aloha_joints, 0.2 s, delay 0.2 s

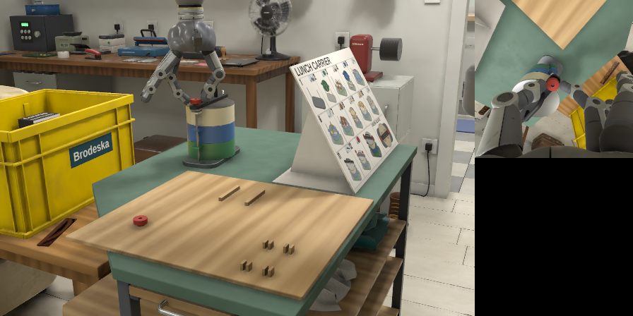R joints 10 58 22 57 -43 80 -53, 780 1 182, 0 0 -100, 77 64 0, 24, tips 0 -26 176, 30 116 164, 0 21 178, -30 116 164. Torso joints 758. Base. Camera 60 1044 415, 48 -83 -30, -87 -50 -2
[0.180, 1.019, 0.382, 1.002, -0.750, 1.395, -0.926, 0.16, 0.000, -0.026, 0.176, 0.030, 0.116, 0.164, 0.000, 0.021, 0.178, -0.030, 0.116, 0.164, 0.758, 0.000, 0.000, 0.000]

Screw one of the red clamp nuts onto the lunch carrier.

[0.189, 1.020, 0.395, 1.011, -0.759, 1.386, -1.058, 0.05, 0.000, -0.021, 0.174, 0.030, 0.118, 0.163, 0.000, 0.009, 0.174, -0.030, 0.120, 0.162, 0.758, 0.000, 0.000, 0.000]
